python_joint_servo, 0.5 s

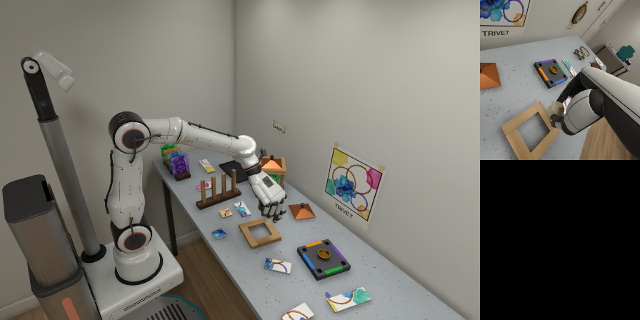R joints 7 3 115 -60 68 73, 541 -176 132, -1 1 -100, 21 -98 -1, 18, tips 21 38 176, 22 91 178, 9 64 89, -14 61 79, -31 59 72. Torso joints 406. Base. Camera -94 -800 903, 53 68 -51, 80 -60 2
arm.servo_j([0.123, 0.044, 2.000, -1.048, 1.181, 1.283])
arm.gripper.move(0.018)
arm.move_thumb(0.021, 0.038, 0.176)
arm.move_index(0.022, 0.091, 0.178)
arm.move_middle(0.009, 0.064, 0.089)
arm.move_ring(-0.014, 0.061, 0.079)
arm.move_little(-0.031, 0.059, 0.072)
torso.move(0.406)
base.move(0.000, 0.000, 0.000)

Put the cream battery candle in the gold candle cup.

arm.servo_j([0.309, 0.306, 1.736, -1.050, 1.132, 1.256])
arm.gripper.move(0.003)
arm.move_thumb(0.022, 0.050, 0.173)
arm.move_index(0.023, 0.079, 0.174)
arm.move_middle(0.009, 0.064, 0.088)
arm.move_little(-0.030, 0.059, 0.072)
